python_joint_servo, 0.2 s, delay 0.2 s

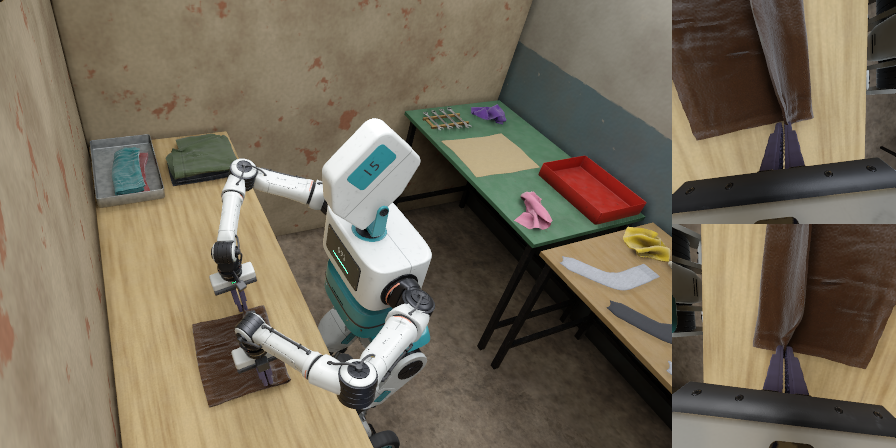R joints 104 32 -107 101 -70 83 -23, 407 -124 854, -18 1 -98, 98 -5 -18, 4. L joints 100 34 -103 98 107 -87 -32, 424 150 854, -18 1 -98, -98 5 18, 4. Torso joints 281. Base. Camera 717 876 2134, -39 -64 -66, -89 43 11
right.servo_j([1.808, 0.557, -1.862, 1.759, -1.229, 1.443, -0.394])
right.gripper.move(0.004)
left.servo_j([1.753, 0.600, -1.801, 1.706, 1.860, -1.524, -0.560])
left.gripper.move(0.004)
torso.move(0.281)
base.move(0.000, 0.000, 0.000)

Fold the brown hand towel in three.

right.servo_j([1.734, 0.501, -1.871, 1.585, -1.201, 1.470, -0.512])
right.gripper.move(0.006)
left.servo_j([1.687, 0.518, -1.817, 1.514, 1.885, -1.549, -0.673])
left.gripper.move(0.006)
